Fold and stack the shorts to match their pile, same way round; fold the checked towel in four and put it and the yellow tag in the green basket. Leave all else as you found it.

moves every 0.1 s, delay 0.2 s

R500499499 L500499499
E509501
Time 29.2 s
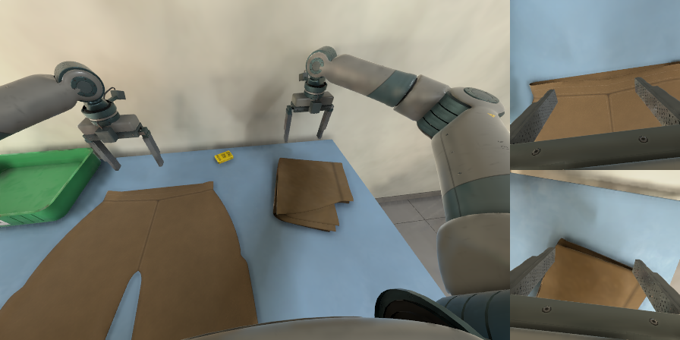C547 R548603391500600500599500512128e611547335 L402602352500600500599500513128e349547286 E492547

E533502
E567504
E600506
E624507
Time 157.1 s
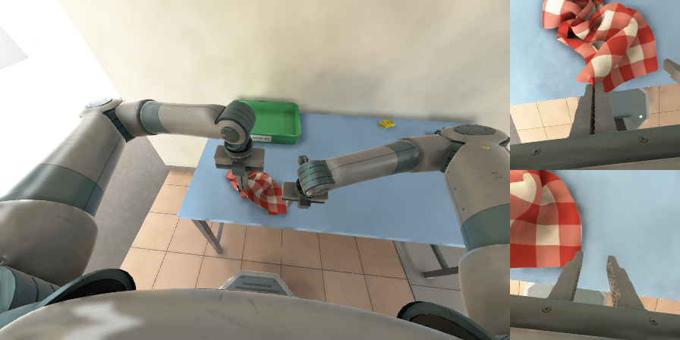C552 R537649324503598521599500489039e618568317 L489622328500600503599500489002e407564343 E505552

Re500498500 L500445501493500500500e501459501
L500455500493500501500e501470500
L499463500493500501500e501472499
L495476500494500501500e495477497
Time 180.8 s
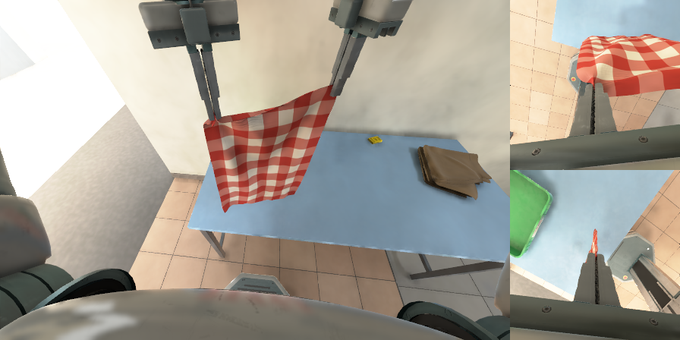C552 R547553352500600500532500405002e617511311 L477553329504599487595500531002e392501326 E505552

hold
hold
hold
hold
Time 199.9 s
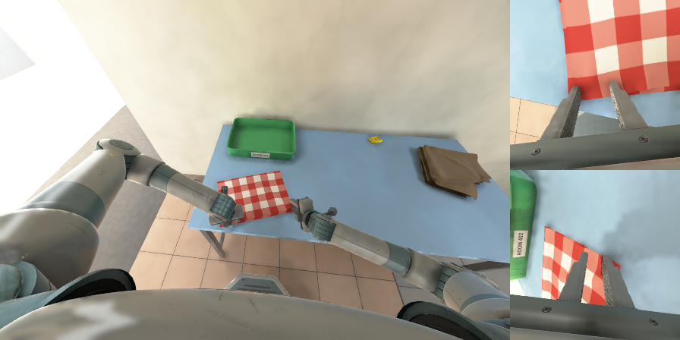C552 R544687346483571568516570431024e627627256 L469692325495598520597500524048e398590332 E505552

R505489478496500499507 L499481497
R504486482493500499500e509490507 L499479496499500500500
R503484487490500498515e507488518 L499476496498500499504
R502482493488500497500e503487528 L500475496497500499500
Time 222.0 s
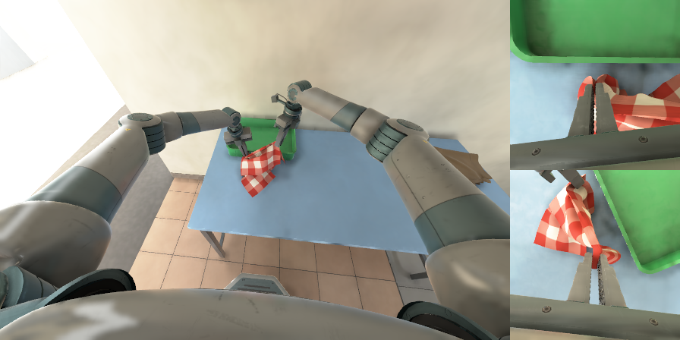C552 R527643401482598502565511575011e589573329 L487672412520597511598480504004e421577343 E505552

hold
hold
R504501499 L497501498500501501510
R506506498 L497500498500501501522
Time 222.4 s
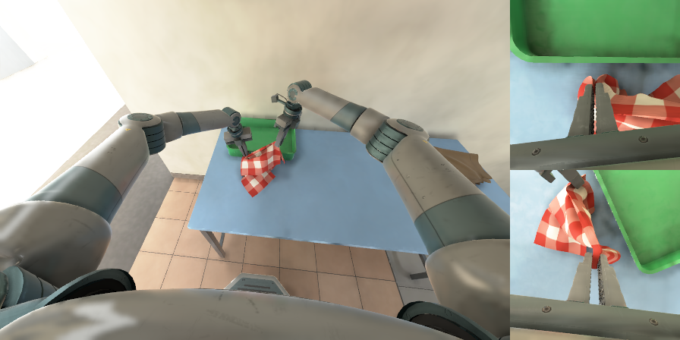C552 R527643401482598502565511575011e589573329 L487672412520597511598480504004e421577343 E505552

R507513498 L499498498
R506520497 L501496498501500500514
R507524497 L500496499
R508526497 L500495499
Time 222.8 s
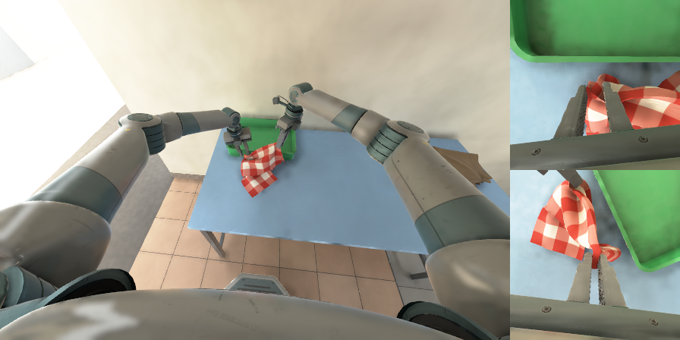C552 R529646401482598502566510575011e589574329 L486672412519597511598480504039e421577343 E505552

R510529497e497513497 L499490498500499501500
R511530497 L498485497499499501500
R511530497 L496479496498498501500
R510530497 L494476494498497501500
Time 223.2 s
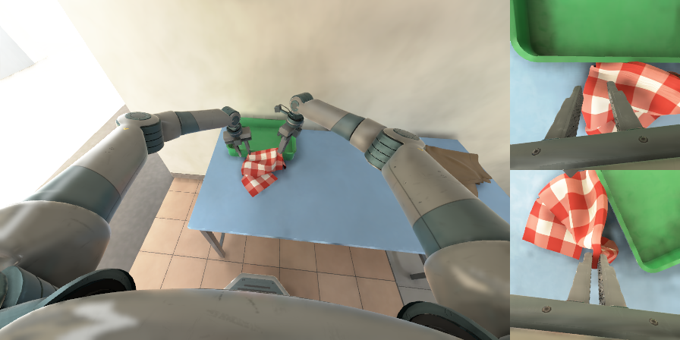C552 R532656400482598502566510575011e590579327 L486671412519597512598481504040e420576343 E505552

R510529498 L494474492498496501500e495482504
R509529497 L494475490498496502500e495483503
R509526497 L496481488497495502500e496487501
R508523497 L498488485497494502500e498493501
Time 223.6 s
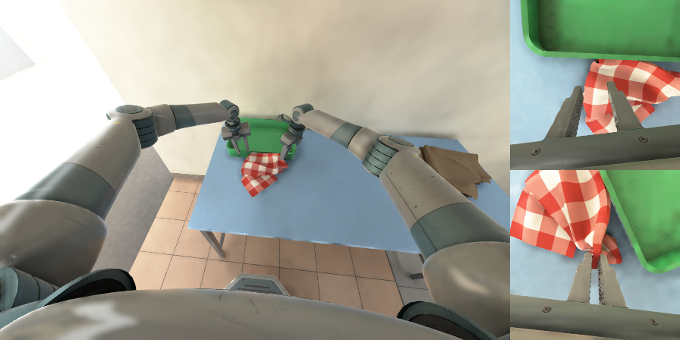C552 R536666400482598502566511575011e590584326 L484663410517598510598482508040e417571344 E505552

R507519498 L499495479497492503500
R505515498500500500510 L501498474497490503500
R503508498500500500509 L504499467497488503500
R502502498500500500519 L507501462496488503500
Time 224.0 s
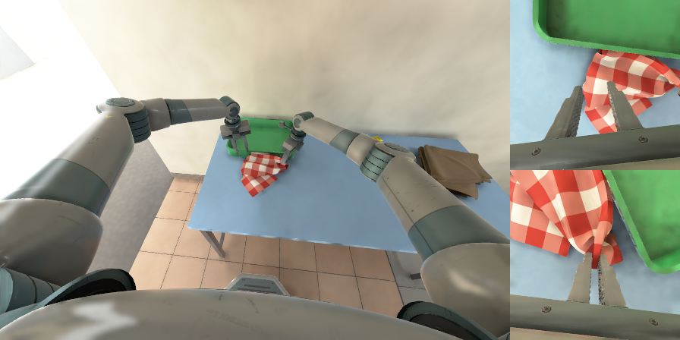C552 R538674399482598502566511575013e589588324 L483659405514599509598485516040e414566344 E505552

L509502457496487503500
R501496499 L510503455496487503500e500497500
R501490498 L511503456496487503500
R503482497 L512503458496488503500
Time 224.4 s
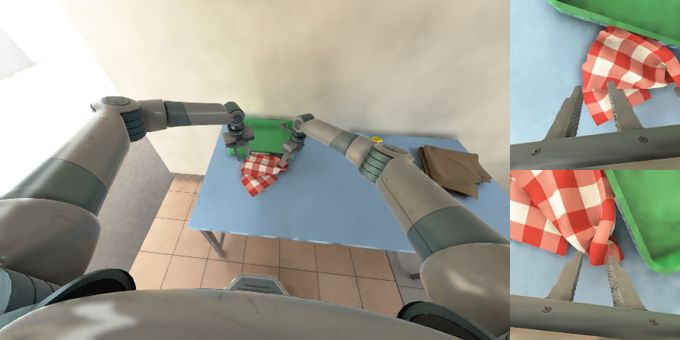C552 R539676399482598501566511575040e589589324 L485659394510599507595489529040e412565344 E505552

R506474494 L512505463497489503500
R509470492 L512507468497489502500
R512469489501498501500e524486497 L512511472498490502500
R513470486501497503500e528488493 L513514474498491502500
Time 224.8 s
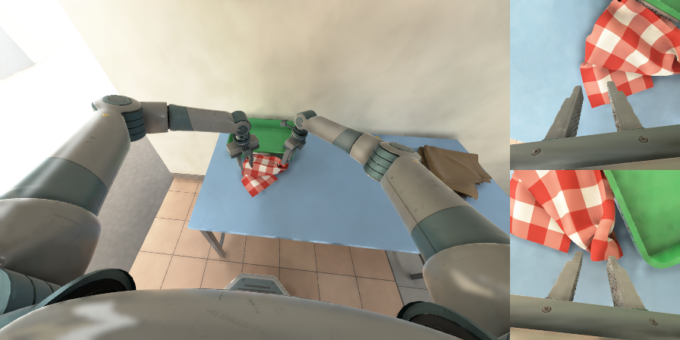C552 R540670398482598502566510575040e592587324 L489661379505600504589494545040e412565344 E505552

R517473482502495505500e535490488 L513519476498493502500
R519474478502494507500 L512521478498493501500
R523477474502493507500 L511523481499493501500
R524480471502493507500 L511523483499494501500
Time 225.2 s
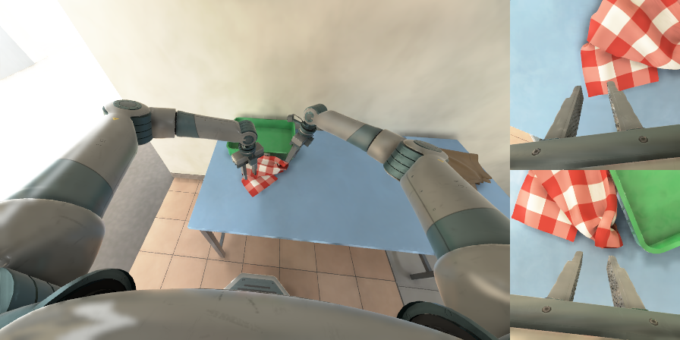C552 R545660394479598503562511577040e603583321 L493667370502600502584497554040e416568344 E505552

R525484470502493507500 L510522486499494501500
R524488470502493507500 L510520488499495500500
R521492473501494506500 L508517490500496500500e512513499
R517495477501496504500 L506514492500497500500e512509500
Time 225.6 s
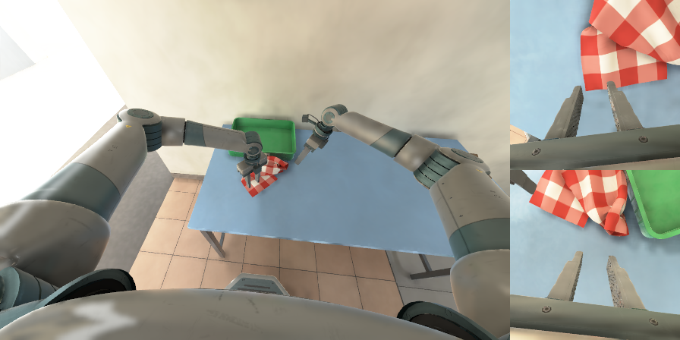C552 R553654385471596504555513583040e618582312 L497675365501600500580499561040e420574344 E505552

R511497485 L503509495
R505499492500499501500 L501504497500499500500
hold
hold
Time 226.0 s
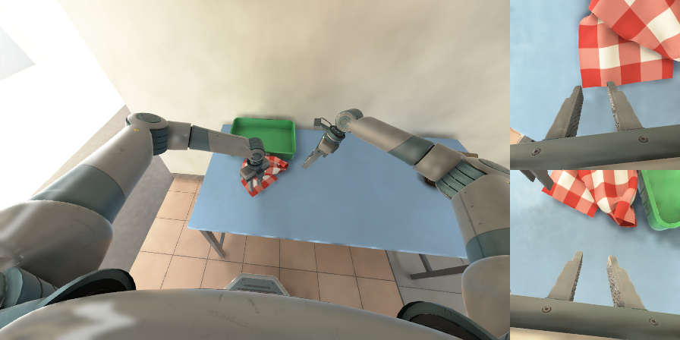C552 R559652378466594504550514585040e628582304 L499680363500600500577500563040e423577344 E505552

hold
L499503499
L499506499501500501500
L499511498501501501500
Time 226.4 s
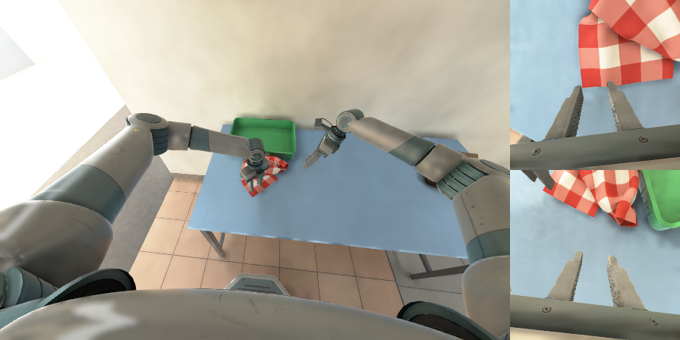C552 R559653378466594504550515585040e628582303 L499680363500600500577500563040e424577344 E505552

L500514498502501501500
L500517498502501501500
L500518498502501501497
L500517498502502501497
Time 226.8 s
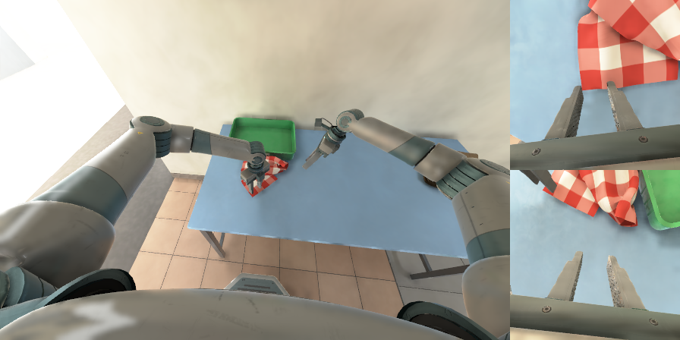C552 R559653378466594504550515585040e628582303 L499684363499600501578500563040e425579343 E505552

L500516497502502501500
L499514498
L499512498501501501500
hold
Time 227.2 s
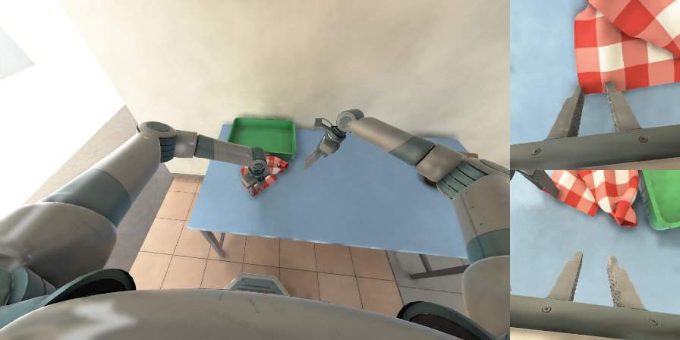C552 R559653378466594504550515585040e628582303 L500690362498600503579500561037e427583342 E505552

hold
hold
L499502499500500500497
hold
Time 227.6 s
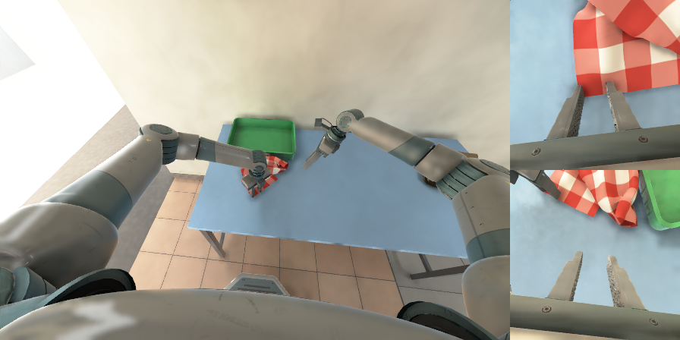C552 R559652378466594504550515585040e628582304 L500692363497600504579499561037e428585342 E505552

hold
L498502498
hold
hold
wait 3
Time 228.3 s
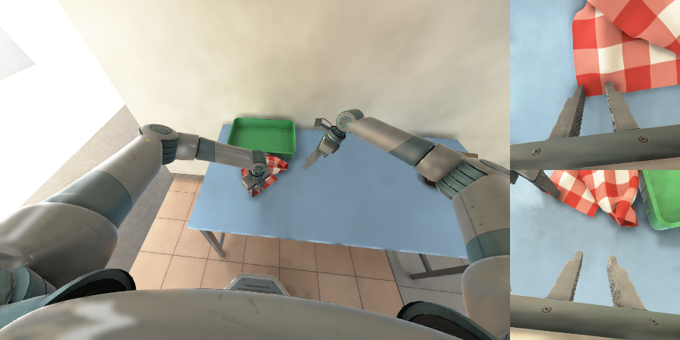C552 R559653378466594504550515585040e628582304 L500692363498600505579499561034e428585342 E505552

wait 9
L498502498499500501497
L498502498499500501509
L498502498499500501497
L498502498
hold
hold
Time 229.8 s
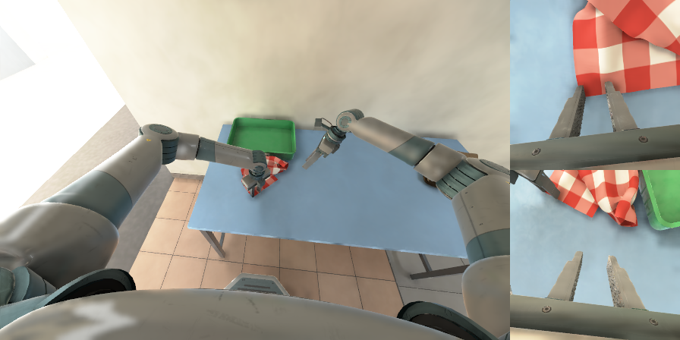C552 R559653378466594504550515585040e628582304 L500692363498600505579499561028e428585342 E505552

L498502498499500500497
hold
L497502497500500500497
hold
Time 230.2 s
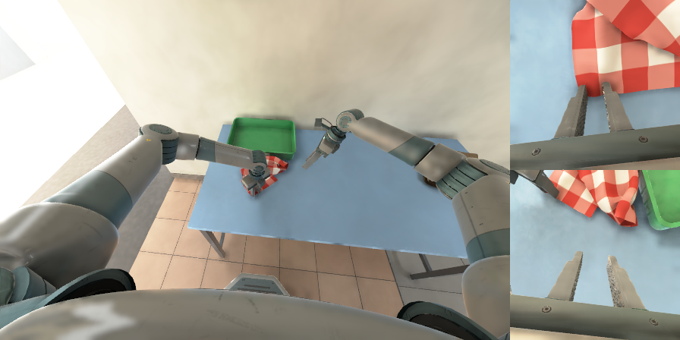C552 R559653378466594504550515585040e628582304 L500692362498600504579499561026e428585342 E505552

hold
L498502498499500501500
hold
L498502498499500501497
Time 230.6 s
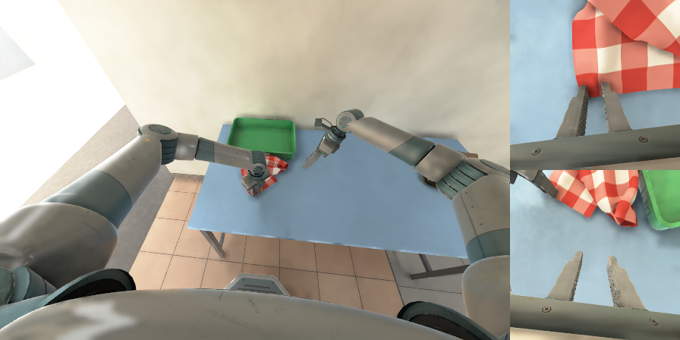C552 R559653378466594504550515585040e628582304 L500692362498600505580498561023e427585342 E505552

R499499499 L498502498499499501496
L497502498499499500497
hold
L497502497499500500497
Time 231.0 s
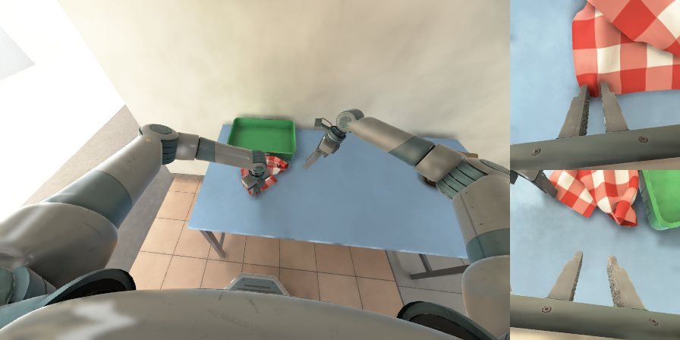C552 R559653378466594504550515585040e628582304 L500692362497600505579499561018e428585342 E505552

hold
L497502497500500501497
hold
hold
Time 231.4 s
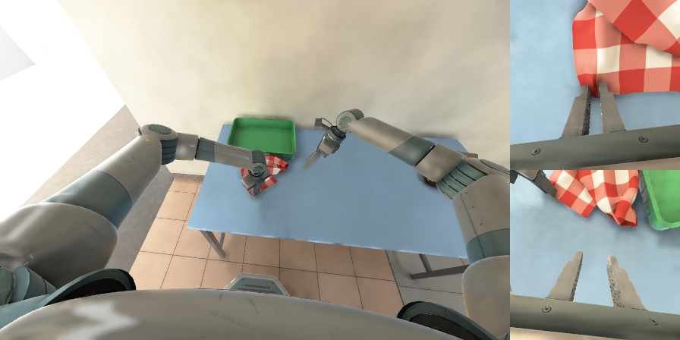C552 R559653378466594504550515585040e628582304 L499692362498600504579499561012e427585342 E505552

hold
L498502498499500500497
L497502498
hold
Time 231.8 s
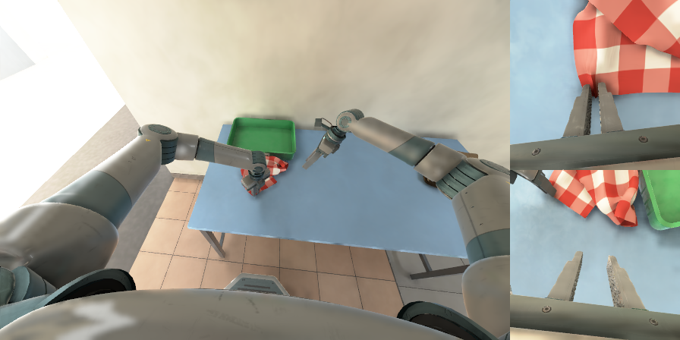C552 R559653378466594504550515585040e628582304 L499692362497600505579499561008e427585342 E505552

hold
hold
L498502498499500501497
L497502497
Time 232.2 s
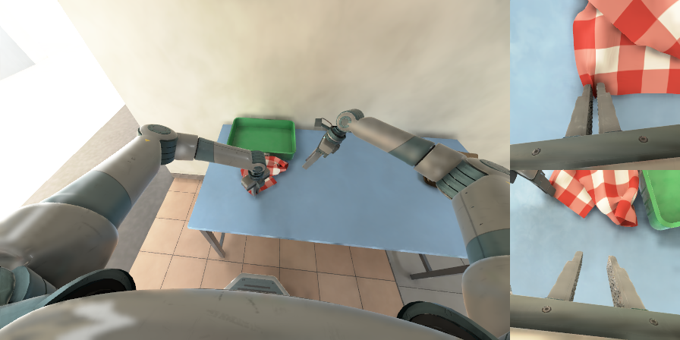C552 R559653378466594504550515585040e628582304 L499692362498600505579499561008e427585342 E505552

L497502497499500501504e504499501
hold
L498502498500500500495
L498502498
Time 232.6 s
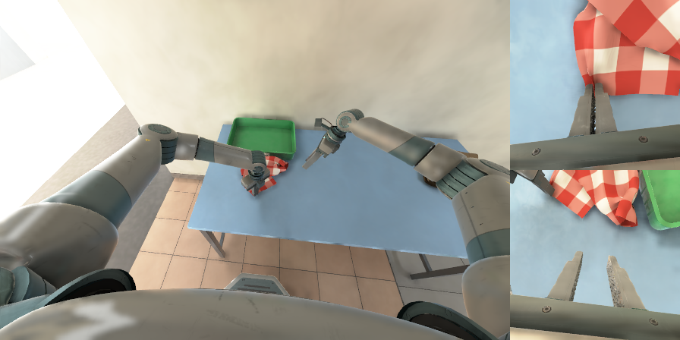C552 R559652378466594504550515585040e628582304 L499692362497600504579500561004e427585342 E505552

hold
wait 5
L498496499
L498490499
L498482500
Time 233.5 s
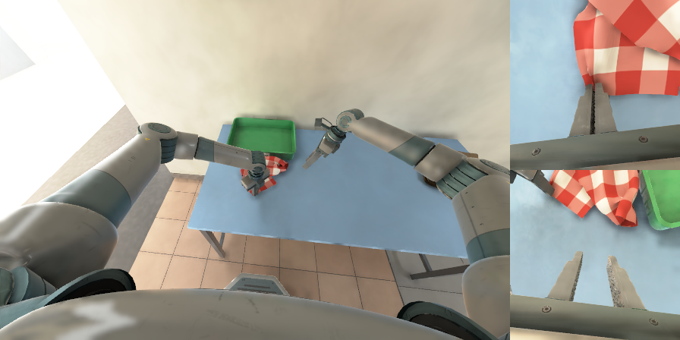C552 R559652378466594504550515585040e628582304 L499692362498600505579499561002e427584342 E505552

L499476501
L499472501
L500468502
L500465501e498478506
